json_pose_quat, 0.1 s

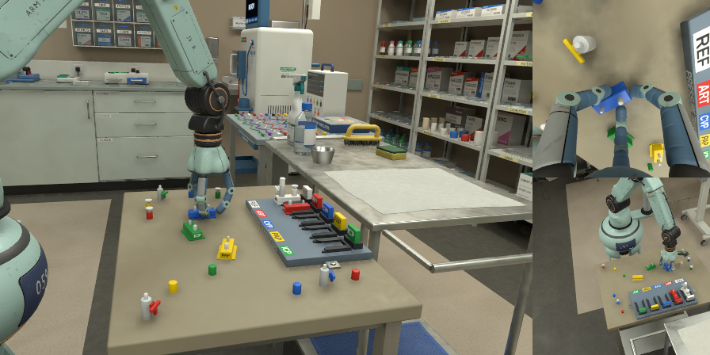R 396 188 19, 1 0 -100, 57 -82 1, 32, tips 0 -25 146, 20 12 147, -21 12 147. Base. Camera 262 -757 374, 26 92 -28, 96 -26 4
{"arm": {"position": [0.396, 0.188, 0.019], "rotation": [0.003, 0.955, 0.296, 0.005], "gripper": 0.032, "thumb": [0.000, -0.025, 0.146], "index": [0.020, 0.012, 0.147], "middle": [-0.021, 0.012, 0.147]}, "base": [0.000, 0.000, 0.000]}

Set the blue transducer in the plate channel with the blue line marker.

{"arm": {"gripper": 0.023, "thumb": [0.000, -0.021, 0.146], "index": [0.015, 0.009, 0.147], "middle": [-0.016, 0.010, 0.147]}}
